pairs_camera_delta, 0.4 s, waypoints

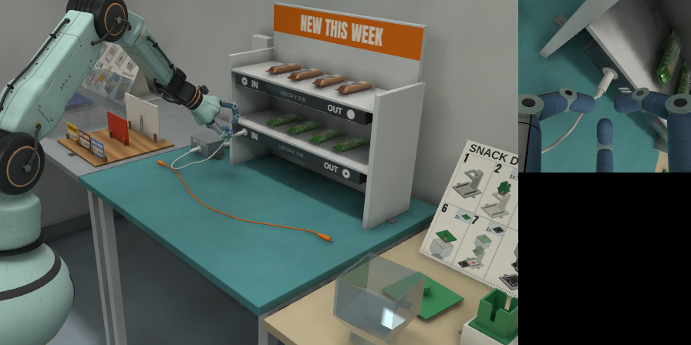R -81 -130 1696, 66 48 58, 69 -10 -71, 23, tips 0 -20 133, 17 10 133, -17 10 133. Base. Camera 726, 1 -91 -41

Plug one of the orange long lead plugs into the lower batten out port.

position x=-11 y=-1 z=-63 rotation rx=+1.9 ry=+9.7 rz=-1.0 grip=+4 thumb thumb_x=+0 thumb_y=-2 thumb_z=+0 index index_x=+2 index_y=+1 index_z=+0 middle middle_x=-2 middle_y=+1 middle_z=+0 | base forward=+0 left=+0 turn_left=+0.0
